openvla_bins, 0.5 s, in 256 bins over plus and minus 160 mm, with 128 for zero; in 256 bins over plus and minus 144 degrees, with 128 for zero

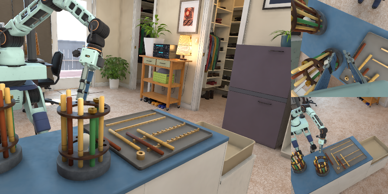R -253 -5 838, -23 97 -6, 7 8 99, 28. Base. Camera 1131, 7 -96 -25

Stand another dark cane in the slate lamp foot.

212 172 174 125 150 109 51 128 128 128
